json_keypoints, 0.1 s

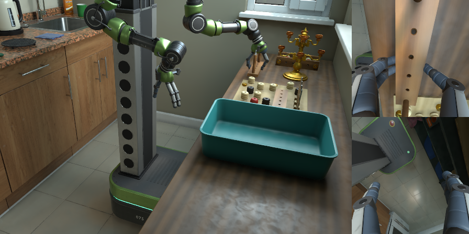R 118 -183 804, 5 -1 -100, 90 -44 4, 126, tips 0 -75 146, 12 74 147, -12 74 147. L 427 466 805, 0 0 -100, 100 0 0, 51, tips 0 33 145, 12 -35 147, -12 -35 147. Base. Camera 599 -1356 1376, -30 83 -46, 93 36 3
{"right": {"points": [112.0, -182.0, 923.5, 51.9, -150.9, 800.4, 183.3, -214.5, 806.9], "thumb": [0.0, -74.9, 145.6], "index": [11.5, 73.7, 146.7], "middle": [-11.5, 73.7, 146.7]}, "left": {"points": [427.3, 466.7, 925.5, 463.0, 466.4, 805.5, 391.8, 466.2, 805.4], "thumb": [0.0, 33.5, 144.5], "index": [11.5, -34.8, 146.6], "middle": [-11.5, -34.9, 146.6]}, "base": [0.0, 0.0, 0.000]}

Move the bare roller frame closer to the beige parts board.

{"right": {"points": [111.9, -182.0, 923.5, 51.9, -151.1, 800.3, 183.2, -214.7, 806.9]}, "left": {"points": [427.7, 467.1, 917.8, 455.9, 467.0, 797.9, 399.7, 466.4, 797.8], "thumb": [0.0, -1.5, 131.4], "index": [11.5, -4.7, 137.6], "middle": [-11.5, -4.0, 137.6]}}
